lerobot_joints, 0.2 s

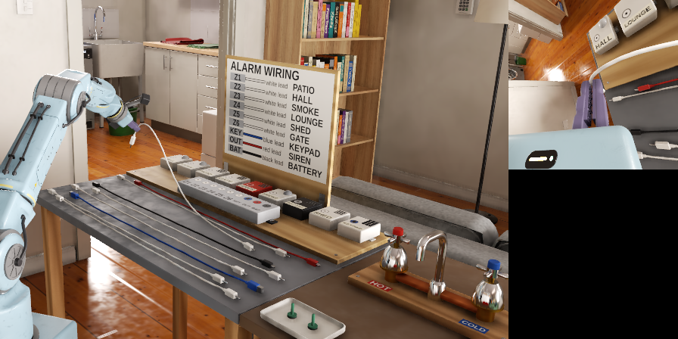R joints -6 48 12 57 -66 42 -95, 844 93 955, 77 -21 -60, -55 -69 -48, 3. Torso joints 356. Base. Camera -759 -726 1344, 93 25 -28, 27 -96 4
{"j1.pos": -6.4, "j2.pos": 48.0, "j3.pos": 12.2, "j4.pos": 56.8, "j5.pos": -65.6, "j6.pos": 42.3, "j7.pos": -94.9, "grip.pos": 4, "t1.pos": 356.3, "forward.pos": 0.0, "left.pos": 0.0, "turn_left.pos": 0.0}

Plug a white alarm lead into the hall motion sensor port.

{"j1.pos": -10.4, "j2.pos": 51.1, "j3.pos": 5.7, "j4.pos": 53.8, "j5.pos": -73.5, "j6.pos": 40.4, "j7.pos": -96.7, "grip.pos": 0, "t1.pos": 356.4, "forward.pos": 0.0, "left.pos": 0.0, "turn_left.pos": 0.0}
